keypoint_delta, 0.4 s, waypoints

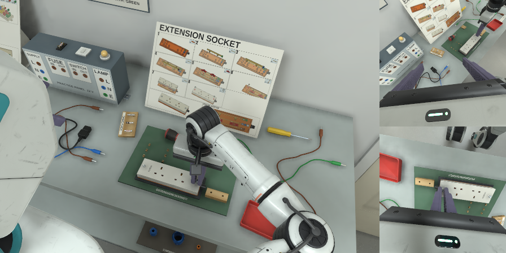R 44 768 423, 0 100 0, -95 0 30, 8. L -333 556 517, 55 76 34, 52 1 -85, 128. Camera 821, 2 78 63, 100 -3 0

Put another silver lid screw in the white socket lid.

R501504500492500502507500497 L500500501501500499501500499
